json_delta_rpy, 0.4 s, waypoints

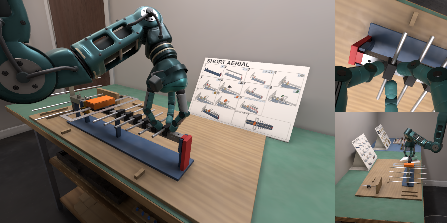R 334 -154 126, -2 -5 -100, 17 98 -5, 23, tips 0 -21 152, 16 9 151, -18 10 151. Base. Camera 19 -361 315, 77 51 -38, 56 -82 5

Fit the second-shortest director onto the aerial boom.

{"arm": {"position": {"x": -1.5, "y": -1.0, "z": 14.2}, "rotation": {"roll": 2.8, "pitch": -0.9, "yaw": 0.0}, "grip": 0.15, "thumb": {"thumb_x": 0.0, "thumb_y": 2.7, "thumb_z": 0.4}, "index": {"index_x": 0.8, "index_y": 0.3, "index_z": 1.6}, "middle": {"middle_x": 0.7, "middle_y": -0.3, "middle_z": 0.5}}, "base": {"forward": 0.1, "left": 0.0, "turn_left": 0.0}}
